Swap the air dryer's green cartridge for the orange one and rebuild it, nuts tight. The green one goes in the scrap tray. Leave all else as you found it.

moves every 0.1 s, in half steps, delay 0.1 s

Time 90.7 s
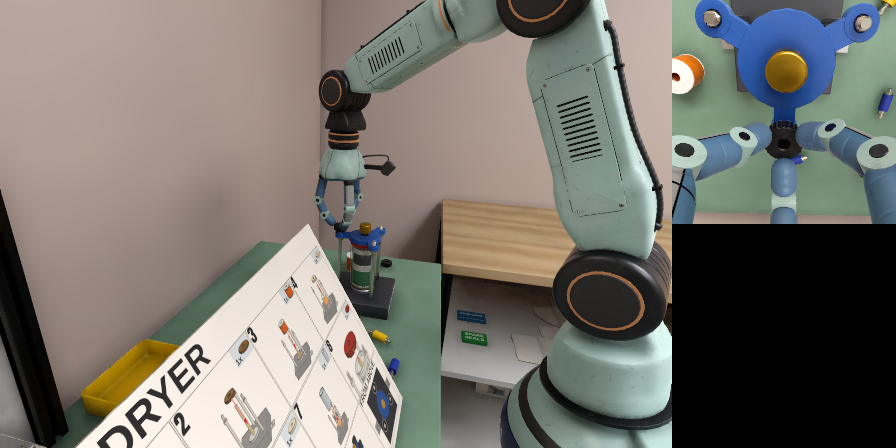C520 R506566437499600500441500419020t500482647i516509647m485509647e566473381

R500506500499380498500i500499500m500502500
R500506500500380500500
R500506500500388500500
R500506500500428500500
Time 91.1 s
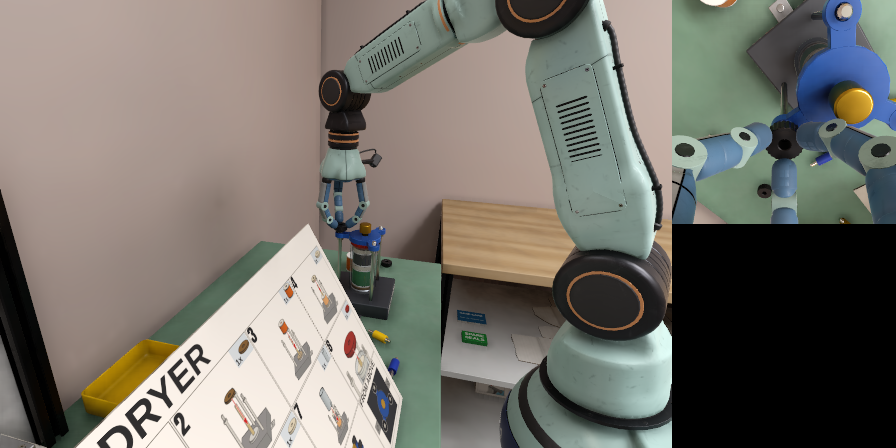C520 R506566437499600500526500403020t500482647i516509646m485509646e566473382

Ri499499500m500502501
R500506500500494500500
hold
R500504500t500498500i501500501m497503501
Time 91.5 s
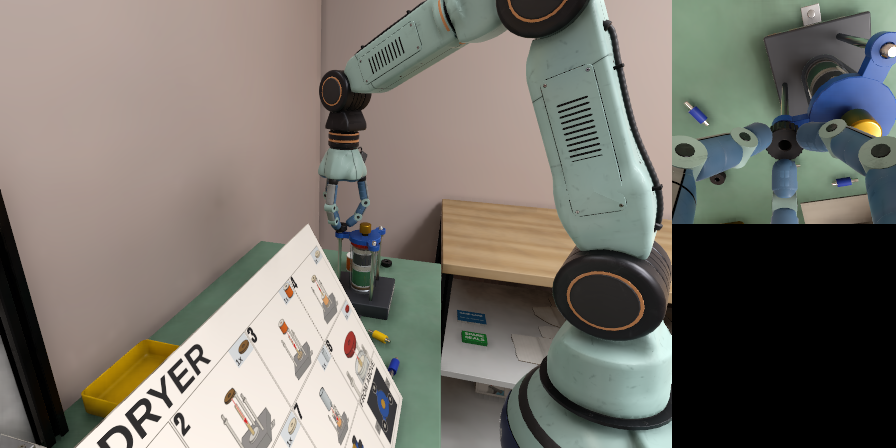C520 R506566437499600500554501416021t500482647i516509646m484510646e566473382

R500500500t500497500i502500501
R500496500500506500500m497503501
R500494500500548500500i502500500m499500500
R500496500500594500500i501501500
R500500500500614500500m500498500
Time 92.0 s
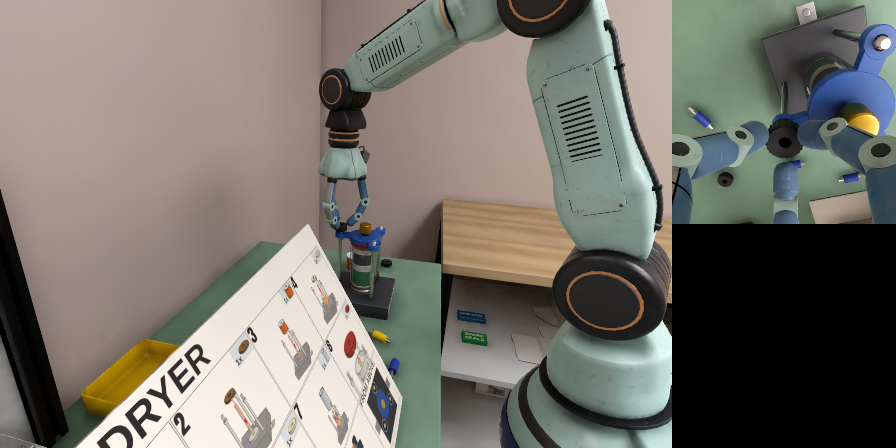C520 R506565437499600500541500409026t500479647i518509647m482512647e566473381

R500500500500616500500
R500500500500618500500m501499500
R500500500500620500500
R500500500500620500500
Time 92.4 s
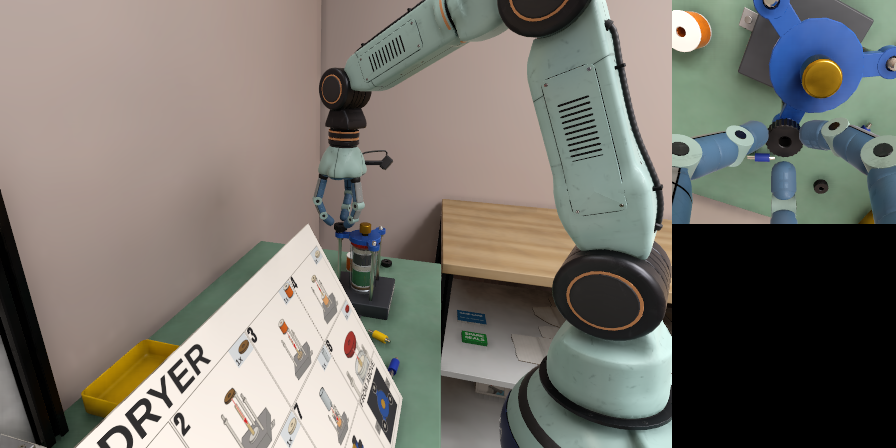C520 R506565437499600501447500415026t500479647i518510647m482510647e567473381

R500500500498618501500
R500500500498618501500
R500500500500620500500
R500500500500618500500
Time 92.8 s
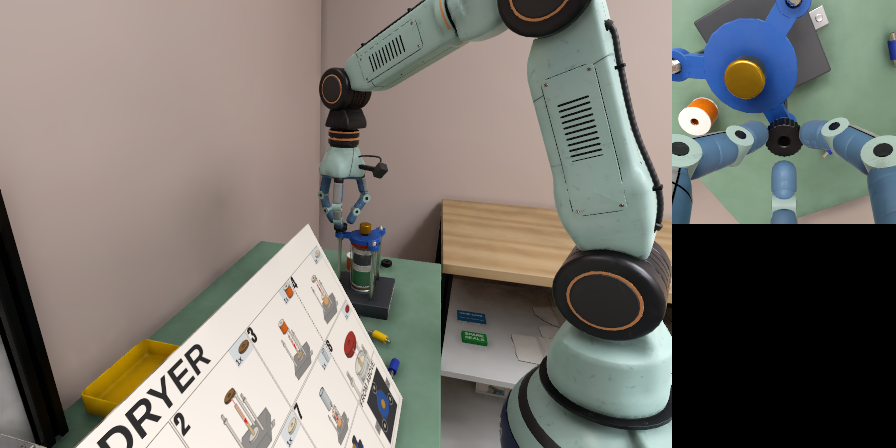C520 R506565437499600500401499489025t500479647i518510647m482510647e567473381

R500500500500618500500
R500500500498618501500
R500502500498618501500
R500502500500620500500
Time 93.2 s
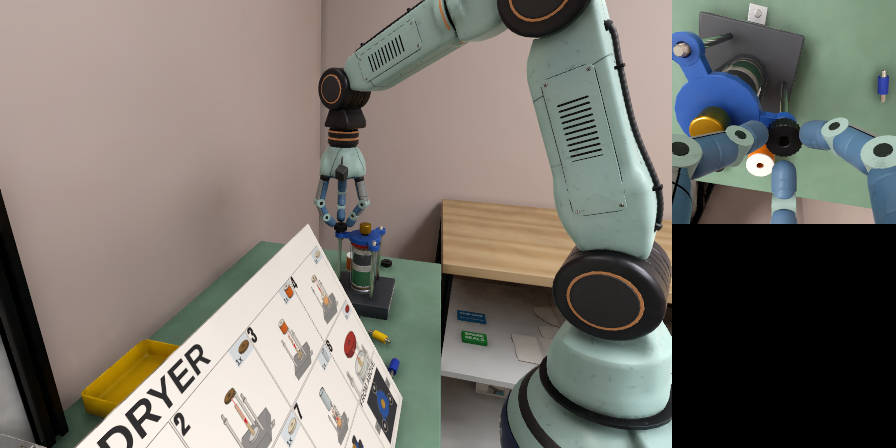C520 R506565437499600500421499562025t500479647i518510647m482510647e566473381

R500500500500618500500t500501500i499499500m501499500
R500500500500620500500t500505498i493496497m507496497
R500500500500620500500t500503500i498499500m502499500
R500500500500618500500t500506498i492496496m508496496
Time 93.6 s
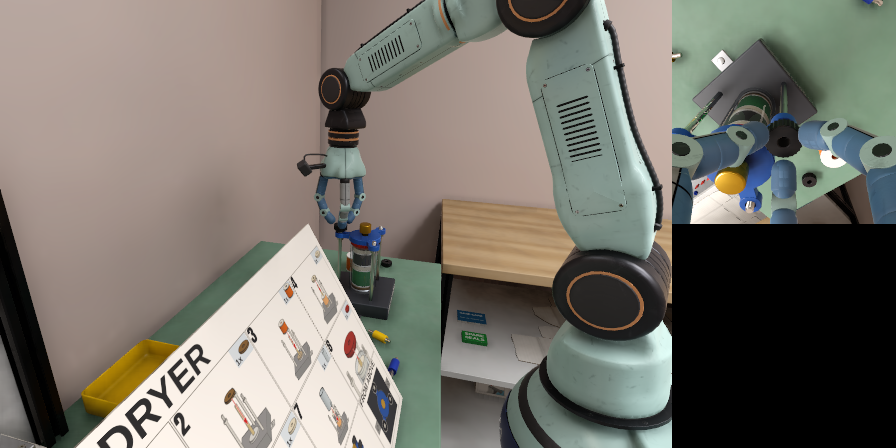C520 R506565437499600500499500600021t500481646i516509646m484509647e566473381

R500500500500618500500t500499501i501501501m498501501
R500500500500620500500i502501501
R499500498500618500500
R500500500500618500500
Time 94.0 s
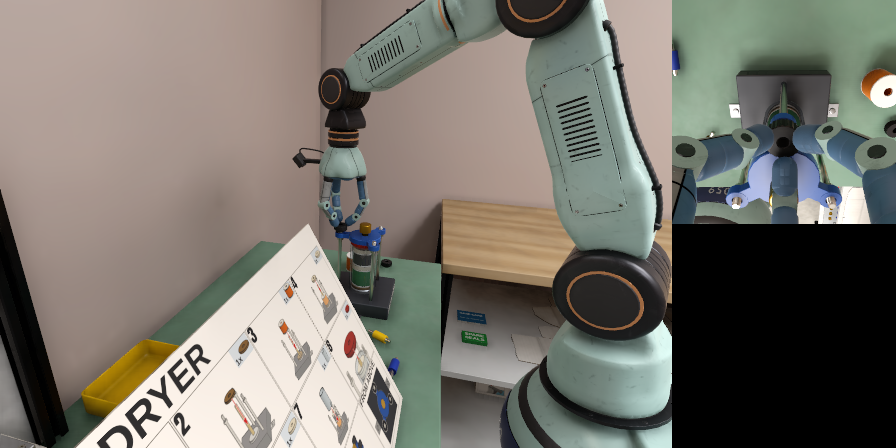C520 R506565437500600500584501554019t500482646i515508646m485509646e566473382

R500500500500616500500
R500500500500618500500
R500500500502612499500
R500506500502568499500
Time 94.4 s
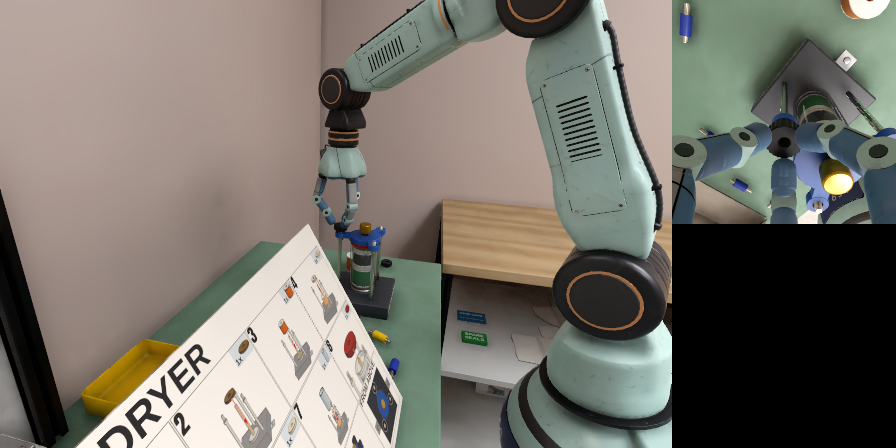C520 R506565437499600499598501479020t500482647i515509646m485509647e566473382

R500510500500516500500
R500508500500454500500
R500508500500406500500
R500506500500384500500
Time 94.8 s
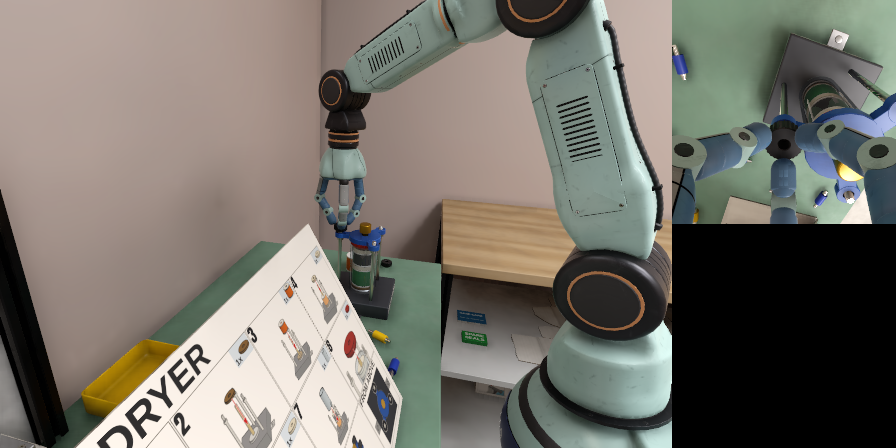C520 R506565437499600500596501473020t500482647i515509646m484508646e566473382

R500506500500378500500i501500501
R500506500500378500500t500501500
R500506500500378500500i502500501m500502501
R500506500499378498500
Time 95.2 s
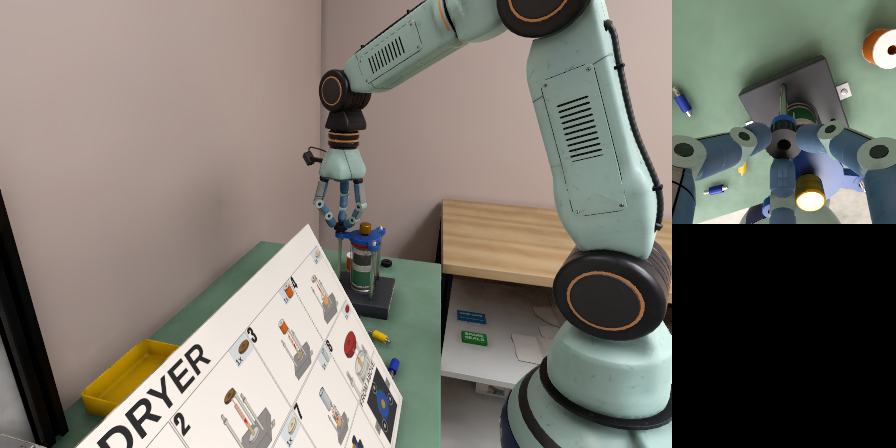C520 R506565437499600500582501558020t500482647i515509646m484508646e566473381

R500506500499378498500
R500506500500378500500
R500506500500380500500
R500506500500380500500
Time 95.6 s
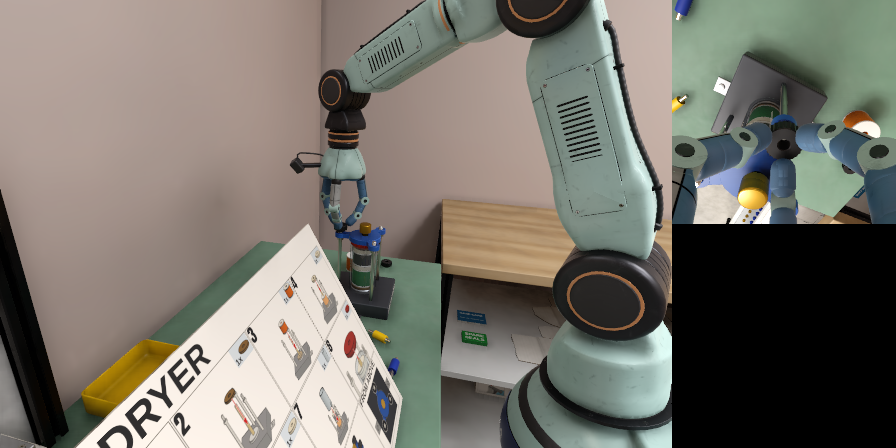C520 R506565437499600500506500600020t500482647i515509646m484508647e566473381

R500506500499378498500
R500506500499380498500m501502500
R498506501499378498500i502499501
R500506500500378500500
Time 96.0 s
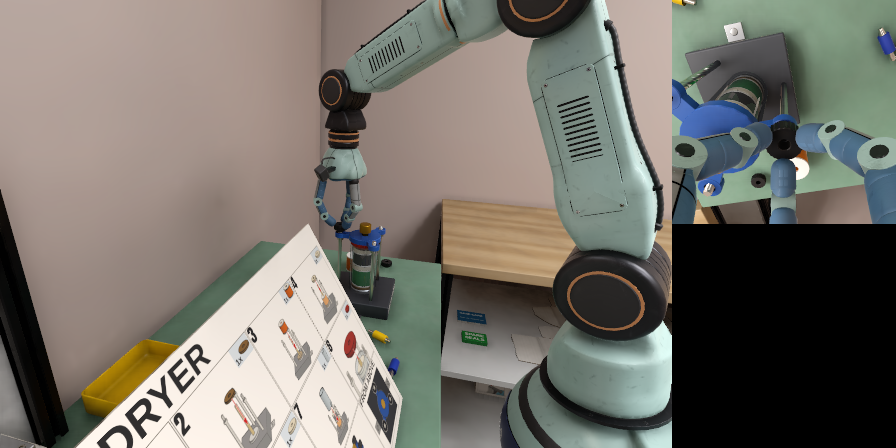C520 R506565437499600500426499568020t500482647i515509646m484509646e566473382

R500506500500378500500i502500501
R500506500500380500500m500502501
R498506501499380498500
R498506501499380498500i502500501m500502501
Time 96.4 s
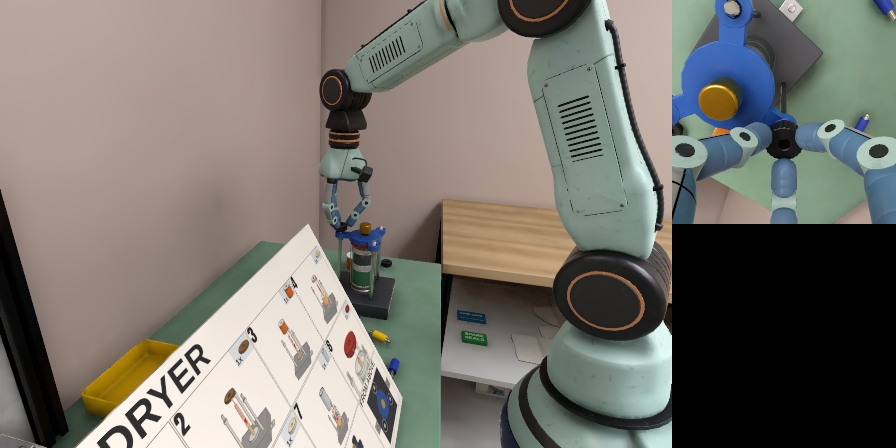C520 R506565437499600500401499484020t500482647i515509646m485509646e566473382

R500506500500380500500
R500506500500378500500i502500501
R500506500502380499500
R499506498502380499500
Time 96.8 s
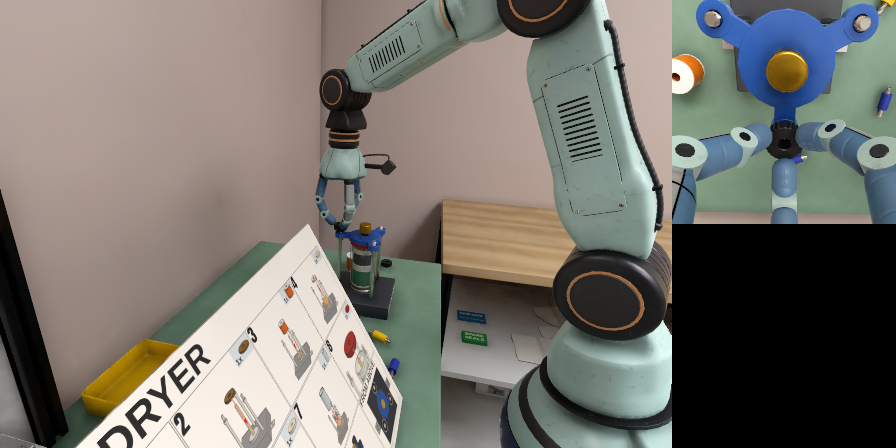C520 R506565437499600500451499413020t500482647i516509647m485509647e566473381

R499506498500380500500t500500499
R500506500499380498500
R500506500499388498500
R500506500500426500500t500501500
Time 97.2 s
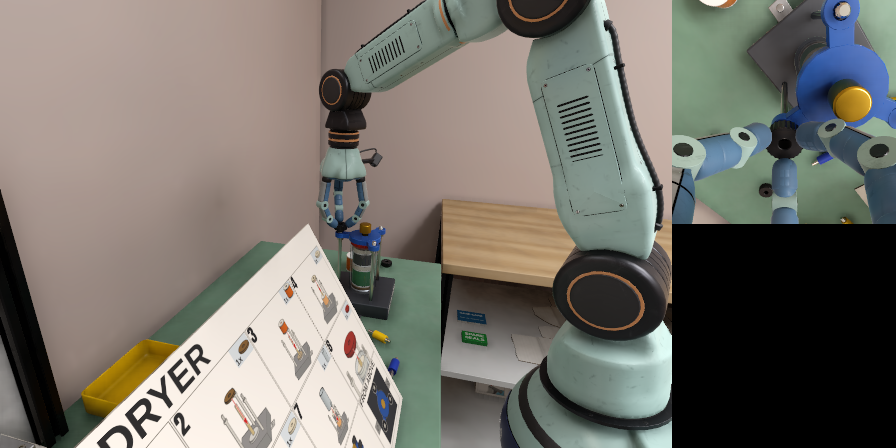C520 R506565437499600500525500403020t500482646i516509647m485509647e566473382

hold
R500506500500494500500m499501501
hold
Rt500498500i504502501m496503501
